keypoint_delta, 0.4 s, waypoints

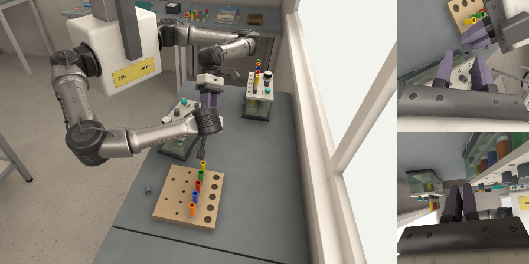R 35 571 661, 3 71 70, -100 1 4, 7. L 43 521 721, -2 75 -67, -70 -49 -52, 32. Base. Camera 739, 0 67 74, 100 -1 0

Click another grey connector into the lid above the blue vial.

R500501500494500500507500500 L494535475497488492500490486
